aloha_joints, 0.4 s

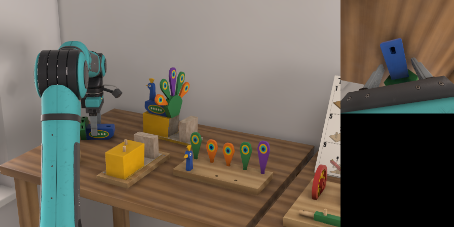R joints -20 20 87 0 73 -89, 803 269 36, 0 0 -100, -95 -32 0, 74. Base. Camera -848 -605 745, 89 32 -34, 34 -94 -1
[-0.347, 0.356, 1.513, 0.002, 1.273, -1.545, 0.68, 0.000, 0.000, 0.000]

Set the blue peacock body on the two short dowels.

[-0.347, 0.359, 1.533, 0.003, 1.244, -1.545, 0.68, 0.000, 0.000, 0.000]
